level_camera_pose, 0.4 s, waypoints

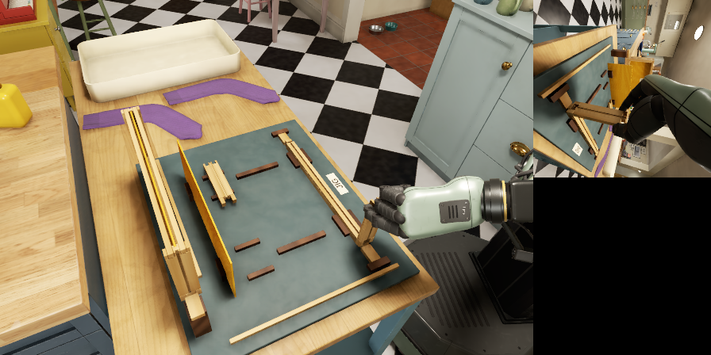R 211 503 407, -38 57 73, -90 -6 -43, 14, tips 19 34 148, 21 81 150, 8 54 76, -13 45 71. Base. Camera 658, 0 73 69, 100 -1 0
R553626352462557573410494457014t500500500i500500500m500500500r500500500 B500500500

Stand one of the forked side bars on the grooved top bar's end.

R553627352462557573410495457000t506538485i506462484m500499501
